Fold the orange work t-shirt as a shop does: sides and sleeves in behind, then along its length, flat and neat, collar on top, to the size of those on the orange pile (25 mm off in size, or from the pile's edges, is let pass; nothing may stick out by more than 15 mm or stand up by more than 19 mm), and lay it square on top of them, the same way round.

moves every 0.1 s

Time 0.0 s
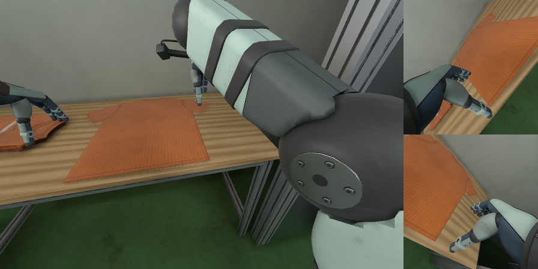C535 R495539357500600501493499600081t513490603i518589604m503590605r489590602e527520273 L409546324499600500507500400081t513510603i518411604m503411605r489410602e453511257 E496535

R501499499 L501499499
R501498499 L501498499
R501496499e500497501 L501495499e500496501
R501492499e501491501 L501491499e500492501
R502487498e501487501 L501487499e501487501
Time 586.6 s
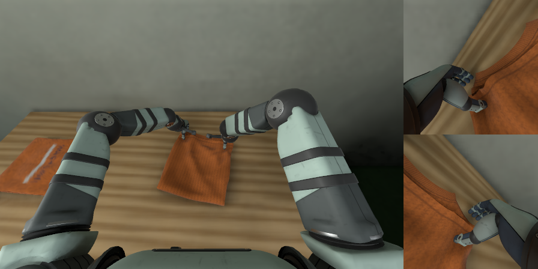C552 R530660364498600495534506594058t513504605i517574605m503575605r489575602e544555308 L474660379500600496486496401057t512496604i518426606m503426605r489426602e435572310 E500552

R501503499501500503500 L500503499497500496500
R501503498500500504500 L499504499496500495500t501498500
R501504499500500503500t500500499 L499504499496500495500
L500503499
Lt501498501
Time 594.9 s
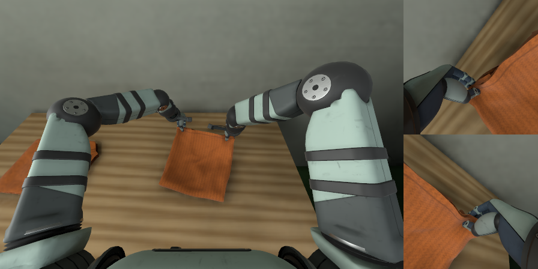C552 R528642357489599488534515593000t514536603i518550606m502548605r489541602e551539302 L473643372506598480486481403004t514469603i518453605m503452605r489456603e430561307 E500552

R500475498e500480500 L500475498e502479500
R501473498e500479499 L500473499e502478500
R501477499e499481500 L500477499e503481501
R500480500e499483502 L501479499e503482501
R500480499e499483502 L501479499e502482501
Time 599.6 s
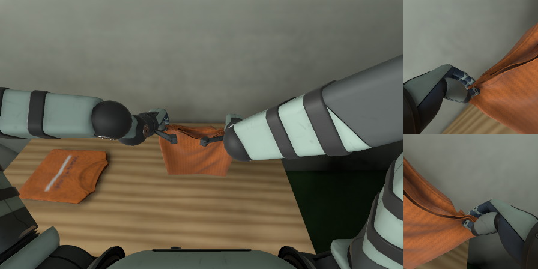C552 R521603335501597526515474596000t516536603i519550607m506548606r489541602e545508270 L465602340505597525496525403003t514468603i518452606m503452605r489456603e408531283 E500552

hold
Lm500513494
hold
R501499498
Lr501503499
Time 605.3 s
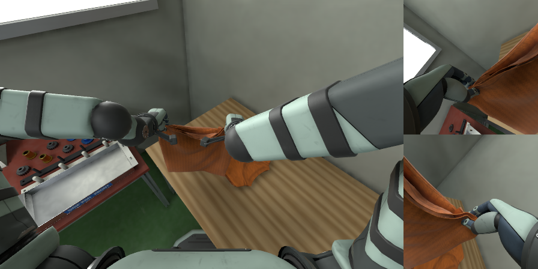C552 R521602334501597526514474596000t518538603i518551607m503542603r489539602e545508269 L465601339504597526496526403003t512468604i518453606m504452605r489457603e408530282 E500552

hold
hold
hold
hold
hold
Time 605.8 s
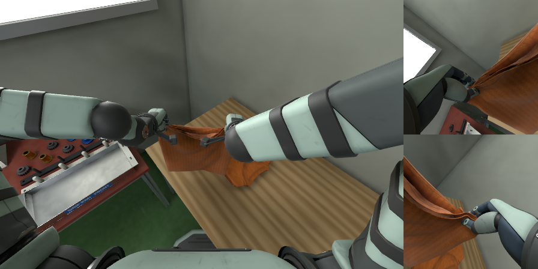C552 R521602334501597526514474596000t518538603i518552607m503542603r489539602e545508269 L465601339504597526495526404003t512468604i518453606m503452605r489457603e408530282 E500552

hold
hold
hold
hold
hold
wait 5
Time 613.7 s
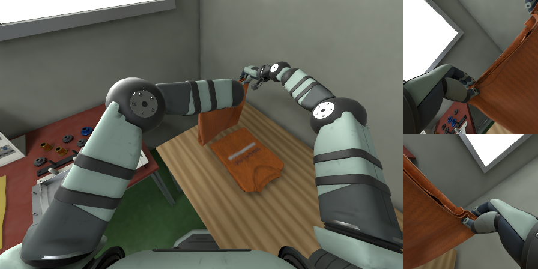C552 R546604413481593533455462581000t521539603i518552607m505539602r489539602e570559307 L499602380491592537540538416003t512468603i518453606m504452605r489457603e471543298 E500552

hold
hold
R501499497 L500500498501501500500
R504499497501501501500 L503500498
R507500497502501501500 L506501499502502500500
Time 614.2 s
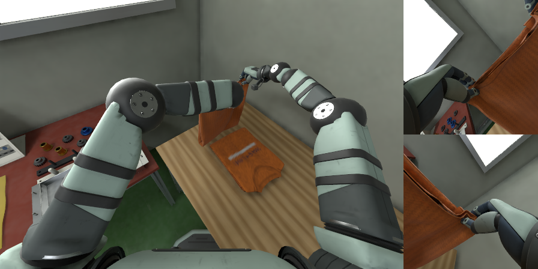C552 R547604413481593533455462581000t521539603i518552607m505539602r489539602e571560307 L500603380492592538539538416003t512468603i518453606m504452605r489457603e472543298 E500552

R509501498503501501500 L507502501503503501500
R511503498503502501500 L508503502503504501500
R511503499504502501500 L509503502504504501500
R511502498504502502500 L510504502504505501500
R512502498504502502500 L510503502504505501500e503510503
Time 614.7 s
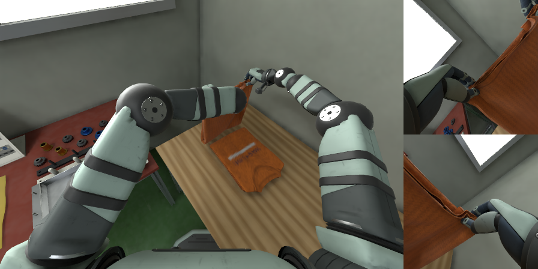C552 R553606414479590539459456580000t521539603i518552607m505539602r489539602e575561306 L505605382493589544532544416003t512468603i518453606m504452605r489457603e474546298 E500552

R513503498504502501500 L510503502504504500500e502512504
R512503498504502501500 L510503502504504500500e502512504
R511502499503502502500 L509503501504504500500e502510503
R509501498503502501500 L507502501504504500500e502510504
R506501498 L505502500503503500500e501509503
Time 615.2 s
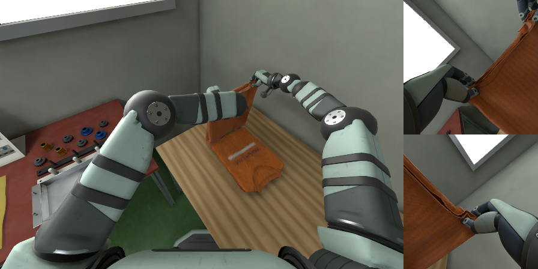C552 R560608415478586545463450578000t521539603i518552607m505539602r489539602e579564305 L511607384495586551525550417003t512468603i518452606m504452606r489457603e474550300 E500552

R504500498502501500500 L503500500502502500500e500508503
hold
hold
hold
hold
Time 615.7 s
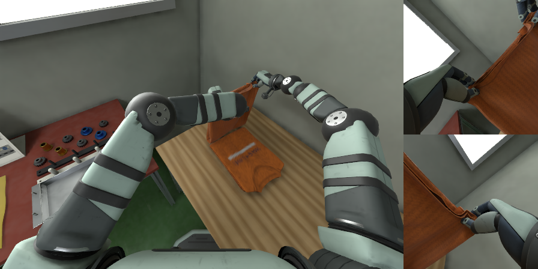C552 R561608415479586547464448578000t521539603i518552607m505539602r489539602e579565305 L512607385496585552523552418003t512468603i518452606m504452606r489457603e474552300 E500552

L498499498
R497498497
hold
hold
hold
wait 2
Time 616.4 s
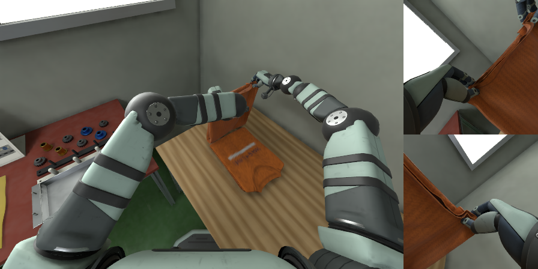C552 R561608415479586547464448578000t521539603i518552607m505539602r489539602e579564305 L512607385496585552523552418003t512468603i518452606m504452606r489457603e474552300 E500552

Le496507504
L499498498e489514509
L498498498e485520512
R498498498 Le484523512
Le485523510
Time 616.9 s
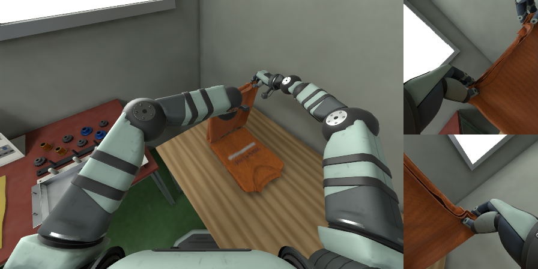C552 R561608415479586547464448578000t521539603i518552607m505539602r489539602e579564305 L512607385496585552523551417003t512468603i518452606m504452606r489457603e468558305 E500552

L499498498e486524508
Le487526507
Le488526506
Le488526505
L498498498501500499500e487526504
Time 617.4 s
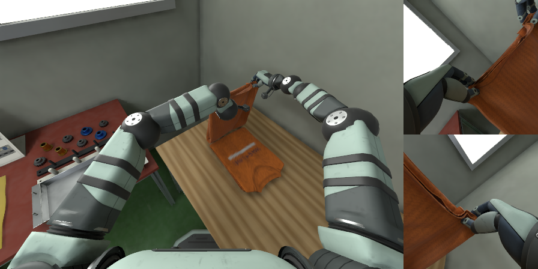C552 R561608415479586547464448578000t521539603i518552607m505539602r489539602e579564305 L512607385495586552523551417003t512468603i518452606m504452606r489457603e461572308 E500552

Le488525502
Le489524501
Le490522500
Le491520499
Le492518499
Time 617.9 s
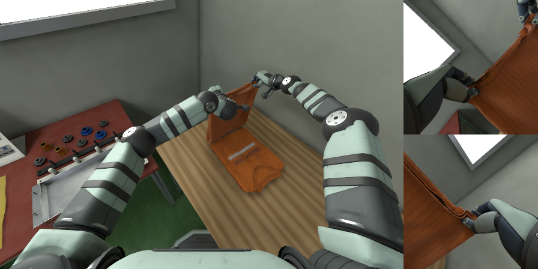C552 R561608415479586547464448578000t521539603i518552607m505539602r489539602e579564305 L513607385496585552524551417003t512468603i518452606m504452606r489457603e455585309 E500552

Le494516498
L498498498e495513498
Le497511497
Le498511497
hold
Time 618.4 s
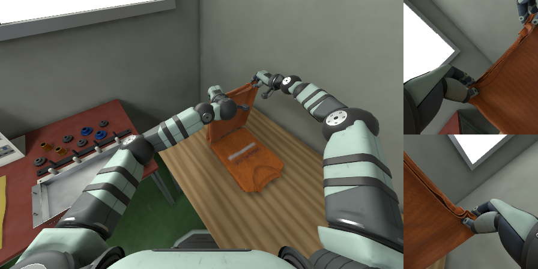C552 R561608415479586547464448578000t521539603i518552607m505539602r489539602e579564305 L512607385496585552523551417003t512468603i518452606m504452606r489457603e452593307 E500552

hold
hold
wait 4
R498500497500500500500 L498500498
R498502497 L498502498500499500500
R498504497 L498505498499498500500
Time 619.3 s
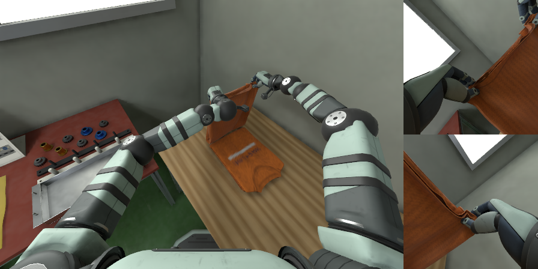C552 R561609415479586547464449578000t521539603i518552607m505539602r489539602e579565305 L512608385496585552524552418003t512468603i518452606m504452606r489457603e452594307 E500552

R498505497499500500500 L499506497
R498506496 L499507497499498499500
R499507495 L498507497
R500506494500500499500 L499506495
R501505493 L500505494
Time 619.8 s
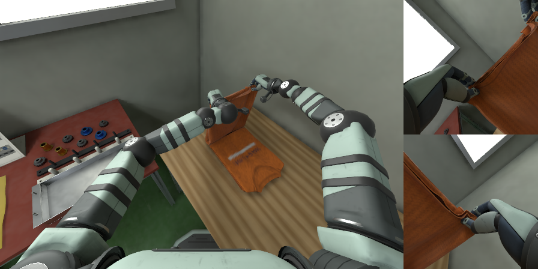C552 R561613414479586546464450578000t521539603i518552607m505539602r489539602e580566305 L512612384495586551526550418003t512468603i518452606m504452606r489457603e452595307 E500552

R503503489 L503504491
R505503486 L505503487
R507502485 L507502485
R507502485 L507502486
R506502486 L506503487
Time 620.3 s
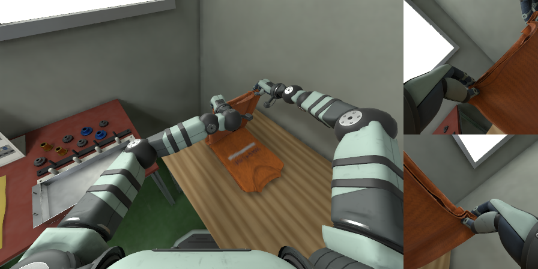C552 R564615409479586546464450578000t521539603i518552607m505539602r489539602e585562302 L515614379495586551526550418003t512468603i518452606m504452606r489457603e453597306 E500552

R505503487 L506503487
R505502487 L505503487
R505502487 L506503487
R505502488 L505502488
R504502490 L504501490
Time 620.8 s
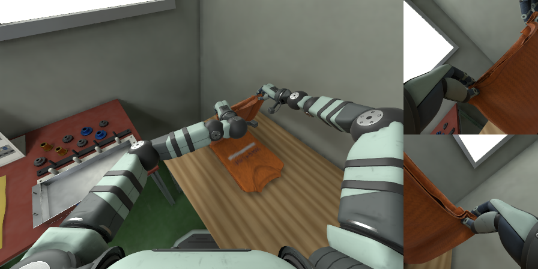C552 R568618402479586546464450578000t521539603i518552607m505539602r489539602e589559299 L519617372495586551526550418003t512468603i518452606m504452606r489457603e455598306 E500552

R503500492 L502501492
R502499494 L501501494
R500499496
hold
R499499498
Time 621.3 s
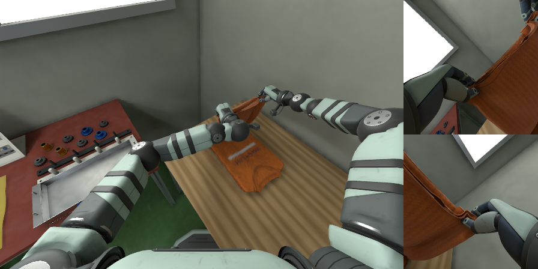C552 R569618400479586546464450578000t521539603i518552607m505539602r489539602e591558298 L521617370495586551526550418003t512468603i518452606m504452606r489457603e456599306 E500552

hold
hold
hold
R499499499
hold
R499499499
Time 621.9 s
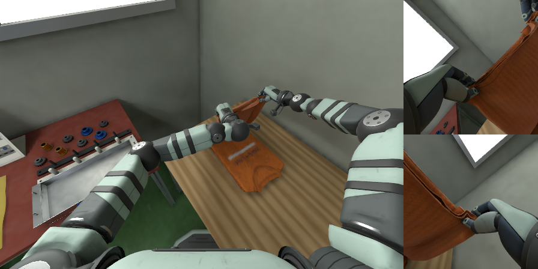C552 R569618401479586546464450578000t521539603i518552607m505539602r489539602e591558298 L521617370495586551526550418003t512468603i518452606m504452606r489457603e456599306 E500552

hold
hold
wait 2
R500500496 L500500496
R502502494 L502502494
R504503492499500500500 L503504492499500499500
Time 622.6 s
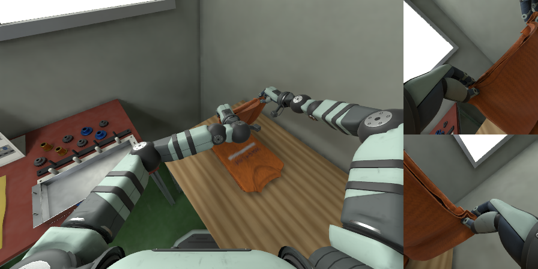C552 R570620399479587545464450579000t521539603i518552607m505539602r489539602e591558297 L522618369495586551526550417003t512468603i518452606m504452606r489457603e456599305 E500552

R504505490 L504506490499501498500
R505507487499500499500 L505508487
R506509486 L505509486499501499500
R507509486499500499500 L506509486499502498500
R507509486 L506510486
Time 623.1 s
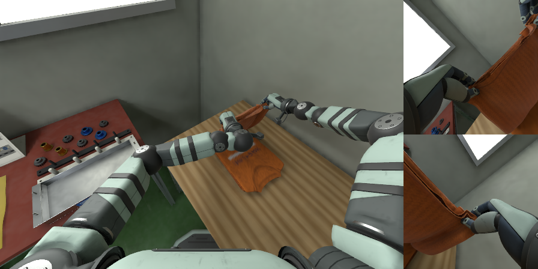C552 R574625393480588544463452580000t521539603i518552607m505539602r489539602e595558295 L525623363499587549525548416003t512468603i518452606m504452606r489457603e457602304 E500552

R507509486 L506510486500501498500
R506510486499500500500 L507510486500502498500
R506510487 L506510487500502499500
R506510487 L505510487500502499500
R507510486 L505510487500502498500
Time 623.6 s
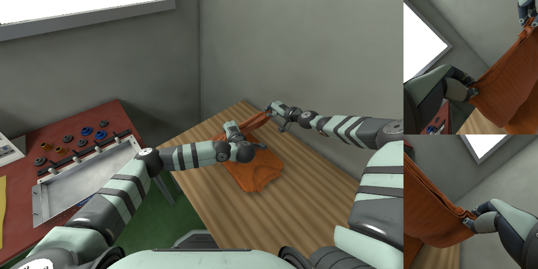C552 R578631387480588543463453580000t521539603i518552607m505539602r489539602e598559293 L529630356502587549524547415003t512468603i518452606m504452606r489457603e458604303 E500552

R506509487 L506510487
R505509488 L506510487500502499500
R506510487 L505510487500502499500
R506510487 L505510488500502499500
R505510488 L505510488500502498500
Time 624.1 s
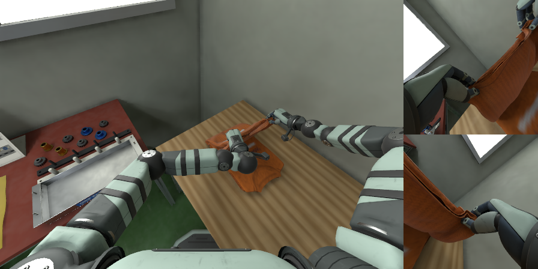C552 R582637381480588543463453580000t521539603i518552607m505539602r489539602e602561290 L533636351506587549522547414003t512468603i518452606m504452606r489457603e459605302 E500552

R506510488 L505510488500502498500
R505510489 L505510488501502499500
R504509490 L504509490501502499500
R504507491e505508496 L503507492500502499500
R502505493 L502505493
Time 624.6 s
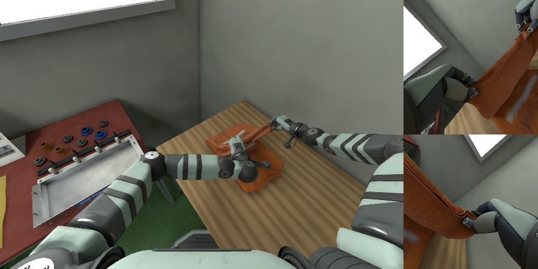C552 R585642376480588543463453580000t521539603i518552607m505539602r489539602e604564288 L536641346509587549520547414003t512468603i518452606m504452606r489457603e460606302 E500552

R501503495 L501503494500501499500
hold
R500499498
hold
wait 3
L499499499
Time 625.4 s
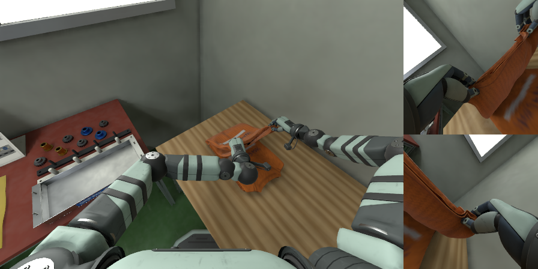C552 R585643375480588543463453580000t521539603i518552607m505539602r489539602e605565288 L537642345510586549520547414003t512468603i518452606m504452606r489457603e460606302 E500552

L500499499
hold
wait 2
R498498499 L498499499
R497499500 L497499500 B499499500
R495499502 L495499502 B498498499
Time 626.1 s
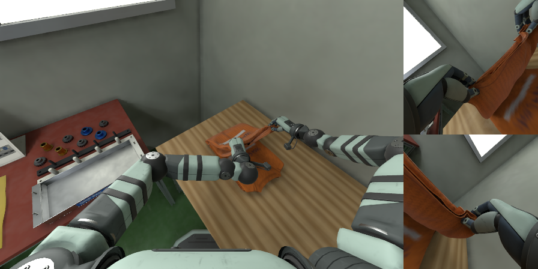C552 R585643376480588543463453580000t521539603i518552607m505539602r489539602e605565288 L537642346510586549520547414003t512468603i518452606m504452606r489457603e461606301 E500552

R495498503 L495499503 B496497499
R494498504 L494499503 B495496498
R491499506 L492498504 B494495498
R490499507500499499500 L491498506500499500500 B493494497
R489499509 L489499508 B492493497
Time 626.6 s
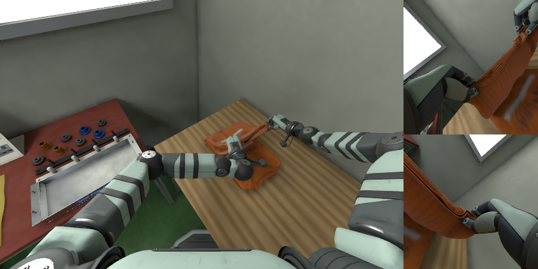C552 R582643379480588543463453580000t521539603i518552607m505539602r489539602e603566290 L534642348510586549520547414003t512468603i518452606m504452606r489457603e458606302 E500552

R488498510500499500500 L488500509 B491493497
R487498510 L487499510501499500500 B490492497
R485499511 L486499510 B489491496
R484498512501499500500 L486499510500499499500 B489490495
R485499512 L486498511 B488490495
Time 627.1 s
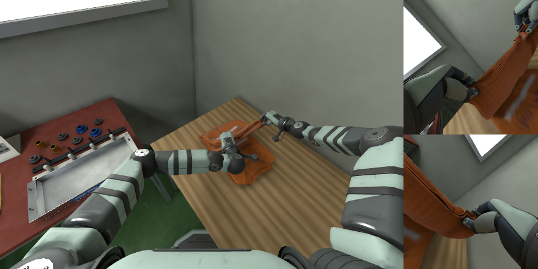C552 R575643386479588542461453579000t521539603i518552607m505539602r489539602e597568295 L527642354509586550522547414003t512468603i518452606m504452606r489457603e452606303 E500552

R485499513 L484499512500499500500 B488490496
R483498514500499500500 L484499512 B488490496
R482498514 L483499512500499500500 B488490495
R482499514 L483499513 B487489495
R483499513500499499500 L484498512500499500500 B487489495
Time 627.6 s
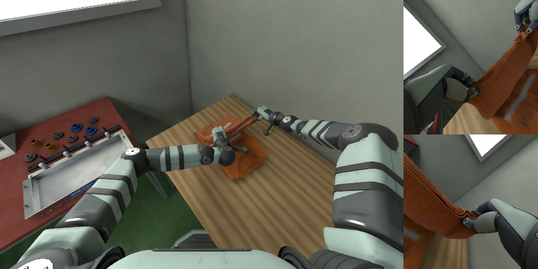C552 R566643394478588542460453579000t521539603i518552607m505539602r489539602e590571300 L519642362508587549523547415003t512468603i518452606m504452606r489457603e446605304 E500552

R484498513 L485498511 B487490495
R484499512500499500500 L485499511501499499500 B488490495
R483498512 L484499511501499499500 B488490496
R484498512 L485499511500499500500 B489491496
R486499510501499500500 L487499509 B490492496
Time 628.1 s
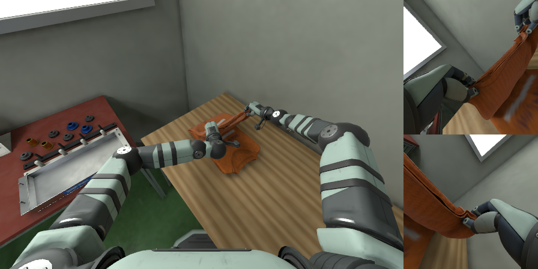C552 R557643402478588541459453578000t521539603i518552607m505539602r489539602e583576305 L511642369507586550524547415003t512468603i518452606m504452606r489457603e440604304 E500552

R487499509 L487499508500499500500 B490492497
R487499509 L488499508 B491492497
R489498507 L489499506e494503498 B492493497
R490498506 L490499506 B493494497
R491498505500499499500 L492500505 B494495498
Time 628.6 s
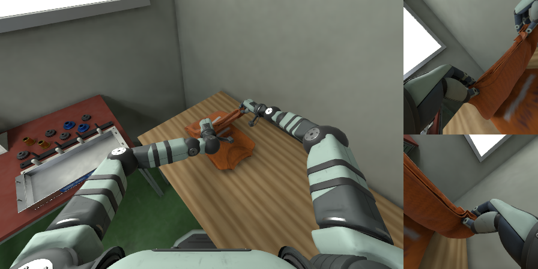C552 R552643406477588541458453577000t521539603i518552607m505539602r489539602e577581306 L505642373506587550525547415003t512468603i518452606m504452606r489457603e437604303 E500552

R492499503 L493498504 B495496498
R494499502500500500500 L494499502500499500500 B497497499
R496498500 L496499501 B498498499
L498499500
hold
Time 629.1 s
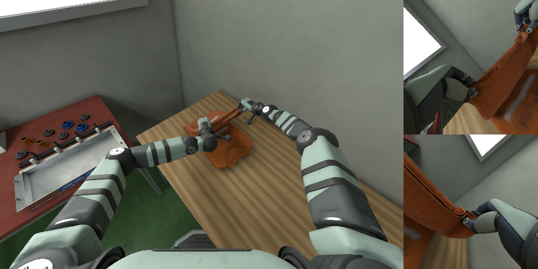C552 R549643409477588541457453577000t521539603i518552607m505539602r489539602e574584307 L503642375506587550526547415003t512468603i518452606m504452606r489457603e436604303 E500552

hold
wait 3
R499499497
hold
R499500496 L500500497
R501501494 L501502495
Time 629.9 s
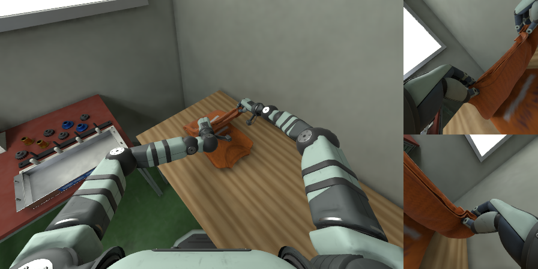C552 R550643408477588541457453577000t521539603i518552607m505539602r489539602e575583307 L503642374506587550526547415003t512468603i518452606m504452606r489457603e436604303 E500552

R503503491 L503504492500499500500
R505505488 L505506489
R506508486 L507509486500499500500
R507510484 L508511485501498500500
R507511483 L508512484501498501500
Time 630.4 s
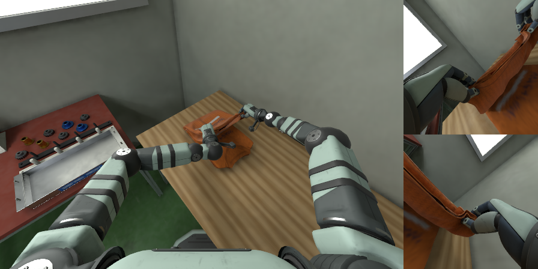C552 R553648402477588541457453577000t521539603i518552607m505539602r489539602e579581306 L507647368504586551528548417003t512468603i518452606m504452606r489457603e440605304 E500552

R508511484501500500500 L507512485500498501500
R507511485 L507512485
R507512486 L506513486500498501500
R506512487 L507513487
R506512487501500500500 L506513488500498501500
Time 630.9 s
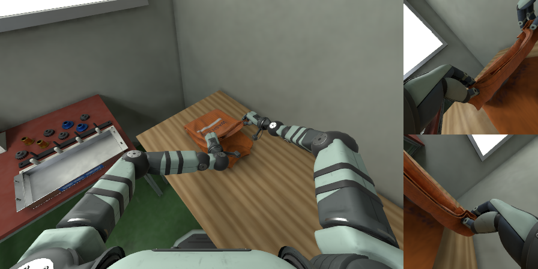C552 R557655396477588542457452577000t521539603i518552607m505539602r489539602e583583304 L511655362501586551529548417003t512468603i518452606m504452606r489457603e445607303 E500552

R506513487 L506513488501498501500
R506513488 L506513488501498501500
R505512490501500500500 L505512490500498501500
R505513490 L505513490500498501500
R505513490501500501500 L505514490500498501500
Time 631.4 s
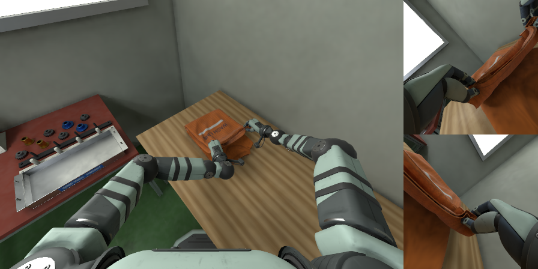C552 R561663391477587543457451576000t521539603i518552607m505539602r489539602e585588302 L514661357497586551531549419003t512468603i518452606m504452606r489457603e452610301 E500552

R504513490 L505514490500498501500
R504513490501500500500 L504513491500498502500
R504513491501500500500 L504513492501497502500
R504512492501500500500 L504513493501497502500
R502511493 L503511494
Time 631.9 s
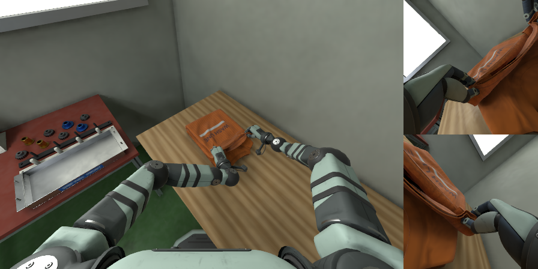C552 R564671387475586544458449575000t521539603i518552607m505539602r489539602e586596300 L517670353491585552533551421003t512468603i518452606m504452606r489457603e460613298 E500552

R501508495501500500500 L502509495500499501500
R500505497 L501506496500499501500
R500503497 L500503497
hold
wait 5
R500498499
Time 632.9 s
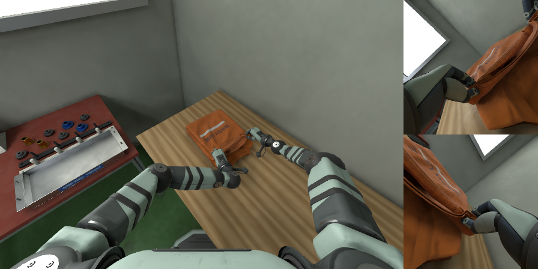C552 R564674386475586545458449575000t521539603i518552607m505539602r489539602e585600298 L518673352489585551534552421003t512468603i518452606m504452606r489457603e463615296 E500552

hold
hold
hold
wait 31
R500500496501500501500 L500502496501500501500
R501502495502499501500 L502505494502499502500
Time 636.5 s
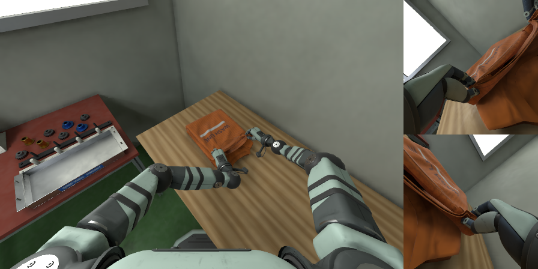C552 R565674386475586545458448575000t521539603i518552607m505539602r489539602e586601298 L518673352489585552533552422003t512468603i518452606m504452606r489457603e464615296 E500552

R502503495502499501500 L503505494
R501503495502499501500 L503505495501500501500
R500504496 L501505496501500501500
R500504496501500500500 L501506496
R500504496501500500500 L501506496501500500500
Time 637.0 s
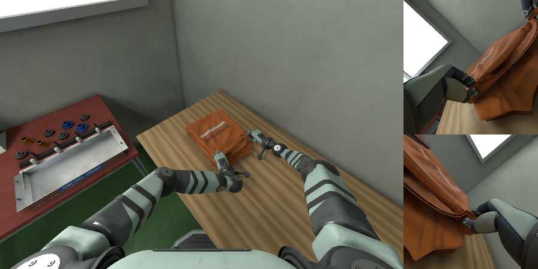C552 R566676385473584547458445572000t521539603i518552607m505539602r489539602e585607296 L520676350486583554533555423003t512468604i518452606m504451606r489457603e468617293 E500552

R499505497501500501500 L500507497501500500500
R499506497 L500507498
R499506497 L500507498500500500500
L499506499
R499505498
